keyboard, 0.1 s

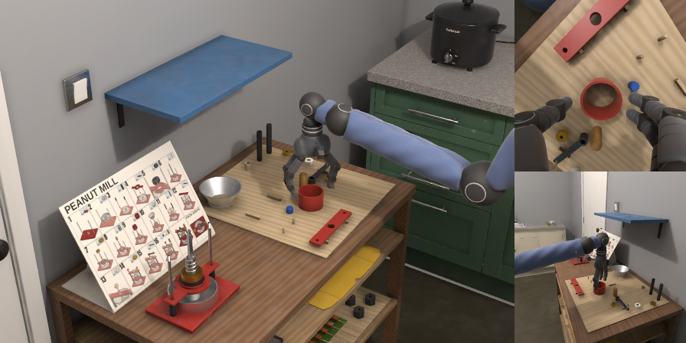R 149 1251 2045, 1 100 -1, -98 1 -21, 95, tips 0 -60 177, 15 58 178, -15 57 178. Base. Camera 2129, -1 51 86, 100 1 0

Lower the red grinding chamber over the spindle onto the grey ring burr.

> f5
